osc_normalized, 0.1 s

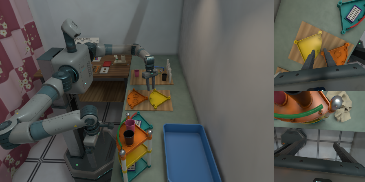R 384 -579 256, 0 0 -100, 0 -100 0, 128. L 597 160 150, 8 -10 -99, -79 -61 0, 39. Base. Camera 668 -1091 1031, -12 80 -59, 99 14 -2

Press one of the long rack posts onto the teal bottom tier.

[0.000, 0.000, 0.000, 0.000, 0.000, 0.000, -1.00, 0.061, 0.135, 0.010, -0.011, -0.010, 0.081, 0.40, 0.000, 0.000, 0.000]
